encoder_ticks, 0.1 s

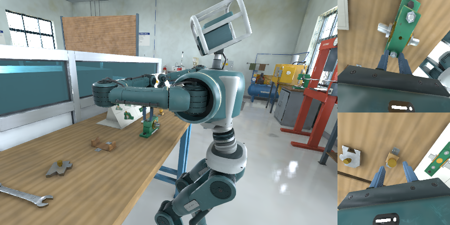R joints 110 57 -117 101 -81 78 -93, 463 -303 79, 1 0 -100, 72 69 0, 49. L joints 89 26 -85 117 91 -95 -164, 351 49 99, -1 2 -100, -97 -26 0, 27. Torso joints 355. Base. Camera -109 756 412, 41 -86 -31, -89 -44 6
3305,2696,711,3197,1125,2934,985,49,3055,2339,1080,3377,3085,963,185,27,355,0,0,2048

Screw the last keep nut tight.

3305,2696,712,3198,1125,2934,985,49,3054,2339,1081,3375,3085,963,234,27,355,0,0,2048
